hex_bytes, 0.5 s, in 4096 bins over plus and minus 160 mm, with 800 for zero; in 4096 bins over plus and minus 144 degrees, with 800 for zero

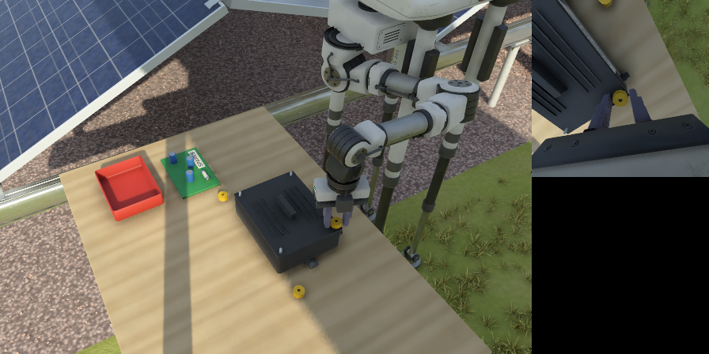R 158 825 693, 0 100 0, 99 0 10, 32. Base. Camera 914, 0 70 71, 100 0 0

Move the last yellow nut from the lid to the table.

800801800803800B8AB5B800800800
